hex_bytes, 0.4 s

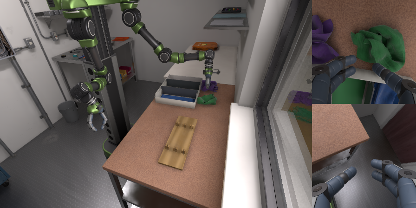R -377 629 700, 10 82 -57, -70 -35 -63, 26, tips 0 -22 145, 12 21 147, -12 21 147. L 376 651 1168, 6 100 1, -29 3 -96, 29, tips 0 24 145, 12 -22 147, -12 -22 147. Base. Camera 768, -4 57 82, 100 6 0

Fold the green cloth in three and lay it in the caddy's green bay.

800800800800800800CBC8008008008008008008008008007DA7C88BA8147EE7FEC978007ED8108008187EF80080E7F4800800800
